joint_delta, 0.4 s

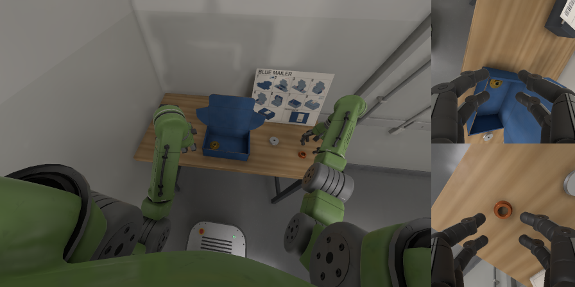R joints 24 18 58 32 52 -138 -16, 561 -412 966, 0 0 -100, 72 70 0, 47, tips 18 -31 147, 18 31 147, -18 31 146, -18 -31 146. L joints -9 -47 87 95 46 -141 -101, 443 175 1071, 45 7 -89, 83 33 44, 39, tips 18 27 147, 18 -27 147, -18 -28 147, -18 27 147. Torso joints 738. Base. Head 8 56. Camera 103 10 1572, 55 8 -83, 14 -99 0

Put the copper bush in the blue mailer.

R498493398540420620422499t500501500i500500500m500500500r500500500 L500499500501500500500500t500500500i500500500m500500500r500500500 B500500500
